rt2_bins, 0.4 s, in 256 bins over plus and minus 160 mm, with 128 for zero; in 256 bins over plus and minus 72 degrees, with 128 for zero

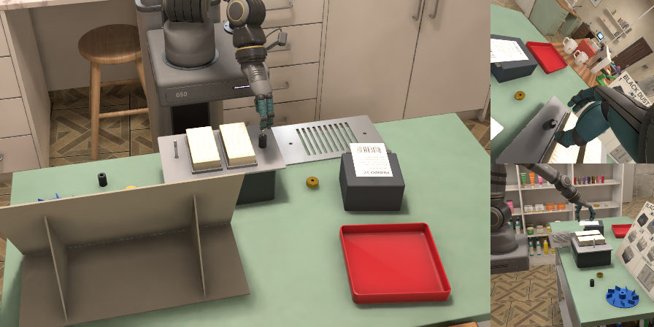R 473 92 951, 0 0 -100, 100 -3 0, 47, tips 12 10 104, 20 69 105, 6 70 105. Base. Camera 1562 -183 1748, -75 16 -64, 22 98 0

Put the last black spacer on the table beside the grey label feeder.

0 128 128 124 128 128 128 106 128 128 128 128 128 128 128 128 128 128 128 128
